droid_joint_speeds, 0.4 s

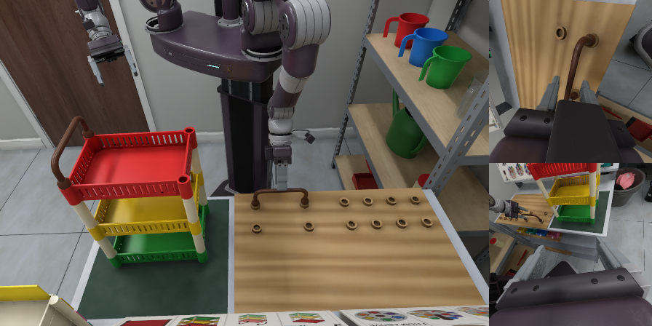R joints 53 16 38 128 69 53 3, 280 -205 325, 41 70 -59, 82 -56 -9, 94. L joints 49 33 78 94 -10 -53 -98, 243 352 101, 40 26 -88, -74 -48 -48, 42. Torso joints 892. Base. Camera 813 590 803, -59 -38 -71, -52 86 -3

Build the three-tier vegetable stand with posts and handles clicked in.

[0.01, 0.00, 0.00, 0.00, 0.00, 0.00, 0.00, 0.00, -0.07, 0.34, -0.05, -0.37, 0.03, 0.08, 0.05, 0.55, 0.000, 0.000, 0.000, 0.000]
